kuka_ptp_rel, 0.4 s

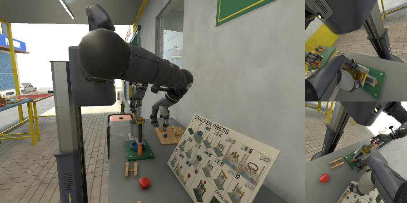R joints 104 82 -114 125 -57 71 100, 317 -265 252, 0 0 -100, -39 92 0, 43, tips 14 18 124, 24 76 126, 6 76 125, -10 40 66, -21 39 60. L joints 105 54 -121 139 114 -46 -59, 250 118 233, 0 0 -100, 57 82 0, 28, tips 15 -25 124, 24 -67 126, 7 -68 126, -10 -40 66, -21 -39 59. Torso joints 840. Base. Camera 162 -871 466, 20 97 -17, 98 -20 1

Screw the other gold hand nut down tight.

R: PTP_REL {A1 -0.06, A2 -0.03, A3 -0.06, A4 0.15, A5 -0.15, A6 -0.19, A7 0.11}
R: GRIP(43.1)
L: PTP_REL {A1 -1.69, A2 -3.63, A3 1.95, A4 -3.10, A5 4.63, A6 -5.53, A7 -11.01}
L: GRIP(11.1)
L: SET_thumb({thumb_x 1.0, thumb_y -8.9, thumb_z -2.6})
L: SET_index({index_x -0.6, index_y 3.9, index_z -1.5})
L: SET_middle({middle_x -0.7, middle_y 2.9, middle_z -1.8})
L: SET_ring({ring_x 0.0, ring_y 0.0, ring_z -2.1})
L: SET_little({little_x -0.2, little_y 0.0, little_z -2.1})
SET_torso({t1 1.0})
